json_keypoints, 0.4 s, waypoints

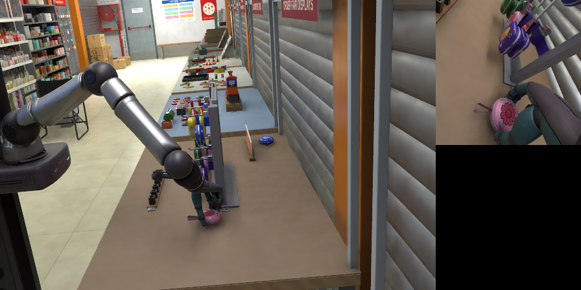R 642 -165 22, 13 -6 -99, 44 90 0, 62, tips 15 10 125, 24 87 126, 6 87 125, -9 40 61, -21 40 55. Base. Camera 705 -1354 617, -1 95 -30, 100 -1 -9
{"arm": {"points": [626.3, -157.7, 140.6, 623.7, -201.8, 21.8, 659.3, -128.3, 21.8], "thumb": [15.2, 10.0, 124.7], "index": [24.2, 86.6, 125.7], "middle": [6.4, 86.8, 125.3], "ring": [-9.4, 40.1, 61.0], "little": [-20.8, 40.1, 55.2]}, "base": [0.0, 0.0, 0.000]}

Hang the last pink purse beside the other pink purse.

{"arm": {"points": [591.1, -150.8, 183.9, 578.8, -175.5, 62.3, 625.8, -127.4, 66.5], "thumb": [16.2, 23.4, 123.5], "index": [23.0, 79.0, 125.6], "middle": [6.3, 78.2, 124.2], "ring": [-10.0, 40.7, 57.8], "little": [-21.1, 40.6, 51.9]}, "base": [0.0, 0.1, 0.000]}
